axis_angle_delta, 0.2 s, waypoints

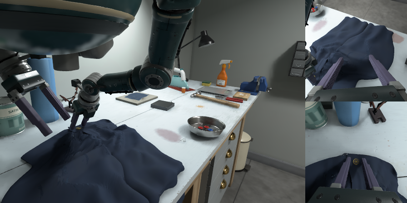R 393 49 30, 47 35 -81, 59 -80 0, 34. L 153 49 145, -11 -54 -83, -97 23 -1, 80. Camera -331 -106 352, 94 -17 -30, -17 -99 4

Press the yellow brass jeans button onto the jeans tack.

right position: 0.1 -0.1 1.5; rotation: 0.28 0.65 -0.71 0.7
